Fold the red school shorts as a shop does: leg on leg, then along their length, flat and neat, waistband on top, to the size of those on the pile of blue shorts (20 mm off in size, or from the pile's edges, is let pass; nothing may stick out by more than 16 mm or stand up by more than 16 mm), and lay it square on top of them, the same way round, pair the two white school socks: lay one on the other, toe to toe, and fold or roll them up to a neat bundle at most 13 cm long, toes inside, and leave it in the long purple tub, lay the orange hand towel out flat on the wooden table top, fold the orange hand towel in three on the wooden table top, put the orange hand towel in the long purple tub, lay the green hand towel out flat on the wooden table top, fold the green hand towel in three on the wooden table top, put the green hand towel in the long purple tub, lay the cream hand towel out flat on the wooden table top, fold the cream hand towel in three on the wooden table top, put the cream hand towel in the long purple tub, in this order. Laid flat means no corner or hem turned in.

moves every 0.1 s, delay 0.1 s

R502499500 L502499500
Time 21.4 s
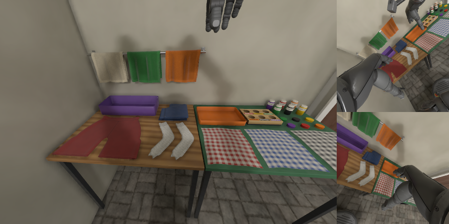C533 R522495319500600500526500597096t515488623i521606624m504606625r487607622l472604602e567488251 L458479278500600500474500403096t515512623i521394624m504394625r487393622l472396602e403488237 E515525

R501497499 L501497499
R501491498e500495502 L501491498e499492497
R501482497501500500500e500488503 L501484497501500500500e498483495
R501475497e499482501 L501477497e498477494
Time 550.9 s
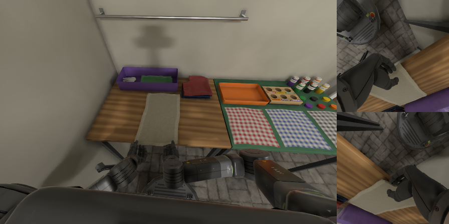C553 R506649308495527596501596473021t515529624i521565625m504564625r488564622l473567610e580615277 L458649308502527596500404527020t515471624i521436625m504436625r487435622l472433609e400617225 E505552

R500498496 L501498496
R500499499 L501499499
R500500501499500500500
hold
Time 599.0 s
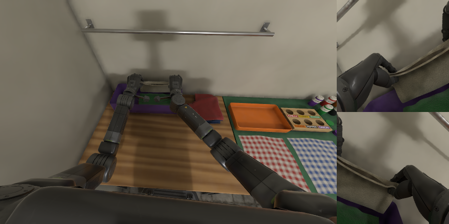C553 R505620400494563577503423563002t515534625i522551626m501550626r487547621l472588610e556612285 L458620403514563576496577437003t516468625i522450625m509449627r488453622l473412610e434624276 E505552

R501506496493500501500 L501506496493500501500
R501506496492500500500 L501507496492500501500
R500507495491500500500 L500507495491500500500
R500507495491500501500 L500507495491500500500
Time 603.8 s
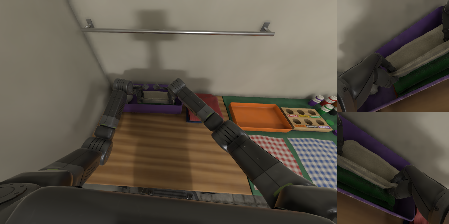C553 R503642382490599499505502600005t515533625i521553626m503553626r487555622l472580612e557599296 L456642385510599498495498400006t515467624i522446626m505445626r487447622l472420612e430615289 E505552

Rt501492499i500517498m502514499r500511499l501491499 Lt500508500i499484499m498486499r499486500l501509499
Rt500491500i500513498m502509499r500507500l499500499 Lt500508500i499487499m499492499r501493499l500501499
Rt500497500i500504500m501505500r500503500l499501499 Lt500503500i500494500m500497500r501496499l500500499
Ri500499500 Li500500501m500500501l500501499
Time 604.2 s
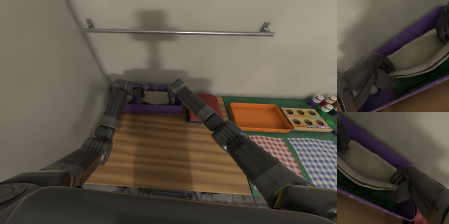C553 R503642382490599499505502600029t515525624i521570625m505568625r487567622l473571610e557599296 L456642385510599497495498400029t515475624i520430625m504432625r487434622l472429610e430615289 E505552

Rt500503500i500502501r501499500 Lt500497500i501499500m500499500r501500500
R500499498t501510498i500499500m500498499r500497500l500496500 Lt501490498i500503499m500502499r500502500l500504499
Rt501516496i500496499m500496498 L500498498t501484496i500506498m500503498r500503500l500504500
R501498498t501513497
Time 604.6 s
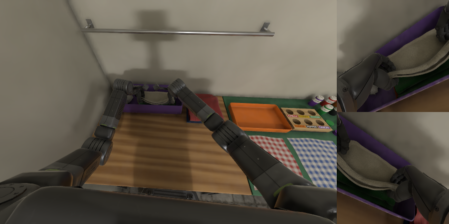C553 R503642382490599499505502600018t516534623i521568625m505566625r487565622l473567609e556599296 L456642385510599498495498400017t516466623i521433624m504433624r488435622l472432609e430615289 E505552

R501497498t500505499i500497500m500498500r500499500 L501498498t500493498m500502500
Rt499498501i500501500r500498500l500499500 L501497498t500500501i500500501r500501500l500501500
R501498498t499496502l500498500 L501497498t500503502i500498501m500500501r500501500l500501500
R501497498t499496501i500501500r500498500 L500496498t499504502m500500501r500502500l500502500
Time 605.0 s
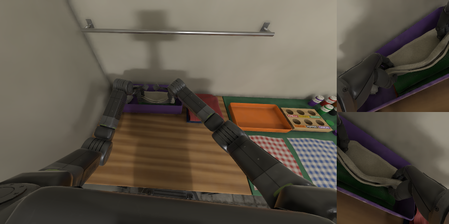C553 R503642382490599499505502600013t516538622i521566624m505564625r487564622l473566609e557599296 L456642384510599498495498400011t516461622i521436625m504435624r488436622l472434609e430615289 E505552

R501495497t500496501l500498500 L501495497m500501500r500502500l500503500
R500494497t500497501i500501501r500499500 L501494497t499503501m500501500r500502500
R500493497 L501493497r500502500
R501492497t500498501 L500492497t500502500
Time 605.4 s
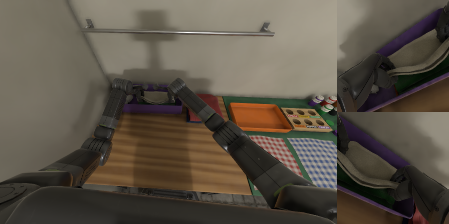C553 R503641381490599499505502600018t515533624i521568625m505564625r487562622l472564609e557599296 L456640384510599498495498400016t515465624i521434625m504435625r488438622l472437609e430615288 E505552

R501491497r500499500 L500491497t500502500
R501491497l500499500 L500490497i500499500
R500489496501500500500 L501489496501500500500
R500487496502500500500 L501488496502500500500
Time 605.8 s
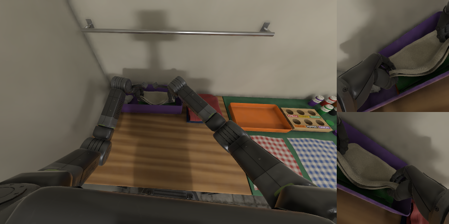C553 R503637380490599499505501600020t515531624i521568625m505564625r487561622l472563609e558599296 L456637383511599498495499400018t515468624i521434625m504435625r488439622l472437609e429615288 E505552

R500486495503500500500 L501487496503500500500
R501486495503500500500 L500485496503500500500
R501485495504500500500 L500485495503500500500
R501484496504500500500m499500501 L500484495504500500500t500501500
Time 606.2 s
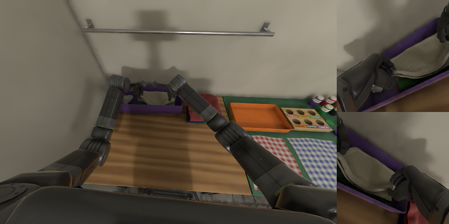C553 R503631379490599504505497600020t515532624i521568625m505564625r487561622l472563609e560600295 L456631381511599502495503400018t515468624i521433625m504435625r488439622l472437609e428615288 E505552

R500484496504500500500t500495500i500499500m499503501r500506500l500507500 L501484495504500500500t500506501m500497501r500493500l500493500
R500483495504500500500 L501483495505500500500
R500482495505500500500 L500482495505500500500
R501482495506500500500r500502500e508498500 L500481495506500500500
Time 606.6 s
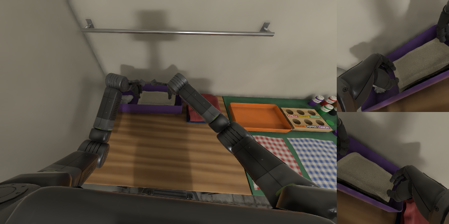C553 R503624378490599510505491599025t515527624i521567625m504567626r487567622l472569609e562600295 L456625380511599509495510401025t515473625i521433625m504433626r488433622l472431609e427616286 E505552

R501485495505500500500e507498501 L500484495505500500500
L501491497
hold
hold
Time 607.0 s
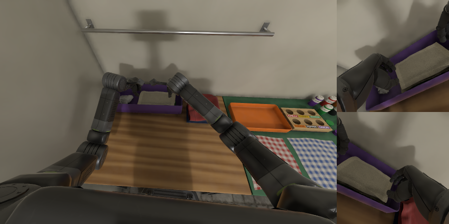C553 R503621377490598514505486599025t515527624i521567625m504567626r487568622l472570609e564600295 L456621379511598514495514401025t515473625i521433625m504432626r488432622l472430609e426616285 E505552

hold
R501495496502500500500t500497500i500502500m500502500r500502500l500502500 L501496496502500500500t500502500i500497501m500498500r500498500l500498500
R502491492504500500500t500492500i500508500m500508500r500508500l500508500 L501492492504500500500t500508500i500492501m500493500r500492500l500493500
R503489489506500500500t500487500i500513500m500513500r501511500l500513500 L500489490505500500500t500513500i500487501m500488500r500489500l501489500
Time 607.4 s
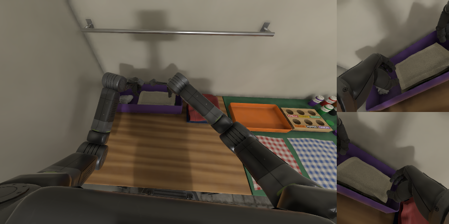C553 R503619376490598517505484598031t515524624i521570625m504570626r487570622l472572609e565600294 L456620378511598516495517402030t515476625i521430626m504430626r488430622l472428610e426617284 E505552

R503488488507500499500t500483500i500517500m500516500r501512500l500516500 L500488489506500499500t500517500i500484500m500485500r500487500l501484500
R503488487507500499500t500482500i500517500m500517500r500515500l501513499 L500488488506500499500t500518500i500483500m500483500r500485500l500483498
R503487485507500500500t500482500i500517500m500518500r500517500l501512497 L500487486507500500500t500518499i500482499m500482499r500483500l500485496
R504486483508500500500t500482499i500514500m500518499r500518499l500512495 L500487485508500500500t500516500i500486500m500482500r500481500l500490496
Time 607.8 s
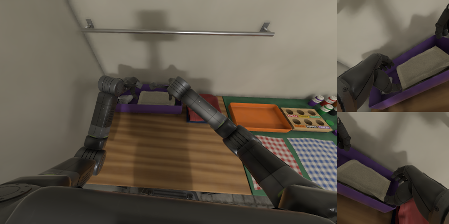C553 R504615372491596525505475597067t515506625i521588626m504588626r488586622l473589609e567602293 L455616375512597523495524403066t515494625i521412626m504413626r488414622l472409609e424619281 E505552

R503487482508500500500t500485498i500514498m500516499r500515499l500512495 L500487483508500500500t500516498i500486498m500484499r500485500l500488494
R504488481507500499500i500509499l499509496 L500488482507500499500m500490500
R504489480507500499500r500506500l500505497 L500489481507500499500i500494499r500494500
R504491478507500500500i500502500r500504500 L500490480507500500500l499496498
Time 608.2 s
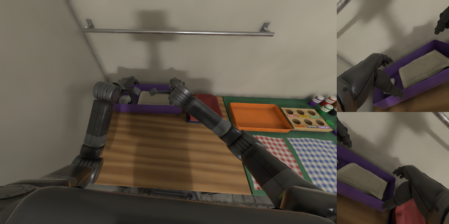C553 R505610364492592537505463593096t515489623i521605624m503606625r488604621l472603603e572606289 L455610368513593535495536407096t515512623i521395624m504394625r488396622l473398604e422623272 E505552

R504492477507500500500t500499500 L500491479507500500500
R504492477507500500500 L500492479507500500500
R505492477507500499500e511505491 L500492478507500500500
R504493476506500499500l499504498e511504492 L500492478506500500500
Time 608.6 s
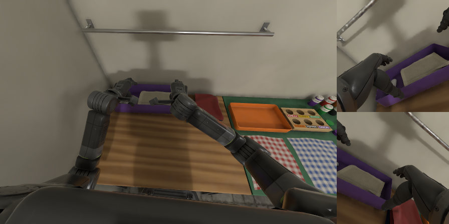C553 R506607356492589545505455589096t515487623i521606624m503607625r488606621l473601604e575609285 L455607361512589543495544410096t515513623i521394624m504394625r487393622l472395602e420625266 E505552

R504494476505500500500 L500493478506500499500
R504495477505500500500 L499494479505500500500
R504496479504500500500 L499495480504500500500
R504496480504500500500 L500496481504500500500
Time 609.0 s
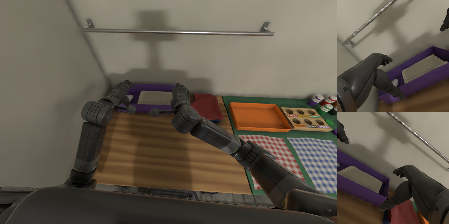C553 R508604346492584553505447585096t515488623i521606624m503607625r488606621l472605602e580612280 L454604351513585551496552415096t515513623i521394624m504394625r487393622l472395602e419627254 E505552

R504497480503500500500 L500497482504500500500
R504498482503500499500 L500498484503500500500
R503499484 L500499485502500500500
R502499487501500500500e504501496 L500499487502501500500
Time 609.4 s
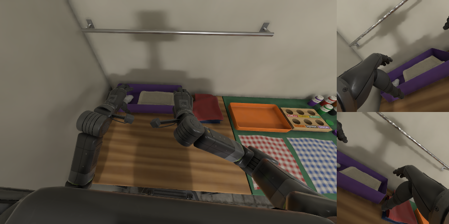C553 R509603339493582557504444582096t515488623i521606624m503607625r488606621l472605602e581614277 L454603345513582555496556417096t515513623i521394624m504394625r487393622l472395602e418628245 E505552

R502499489501500500500 L500499490
R502500493 L500499494501500500500
hold
hold
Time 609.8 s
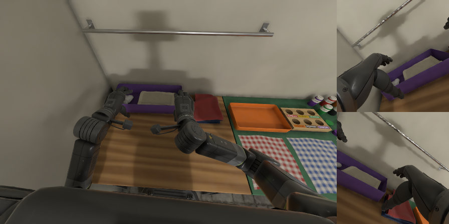C553 R510604336493582557504443582096t515488623i521606624m503607625r488606621l472605602e582614276 L454603342513581556495557418096t515513623i521394624m504394625r487393622l472395602e417628242 E505552

hold
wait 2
R500500501 L501501501
R500500502
hold
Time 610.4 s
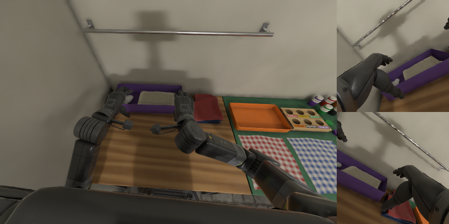C553 R510604336493582557504443582096t515488623i521606624m503607625r488606621l472605602e582614276 L454604342513581556495557418096t515513623i521394624m504394625r487393622l472395602e418628241 E505552

hold
hold
hold
hold
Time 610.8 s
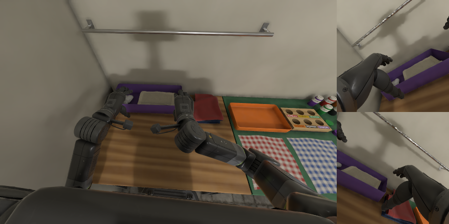C553 R510604336493582557504443582096t515488623i521606624m503607625r488606621l472605602e582614276 L454604342513581556495557418096t515513623i521394624m504394625r487393622l472395602e418628241 E505552

hold
hold
hold
hold
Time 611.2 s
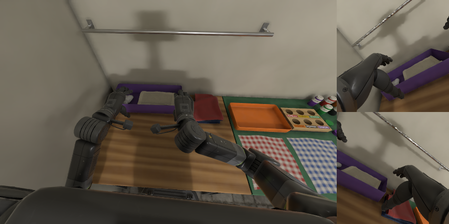C553 R510604336493582557504443582096t515488623i521606624m503607625r488606621l472605602e582614276 L454604342513581556495557418096t515513623i521394624m504394625r487393622l472395602e418628241 E505552

hold
hold
hold
hold
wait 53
done
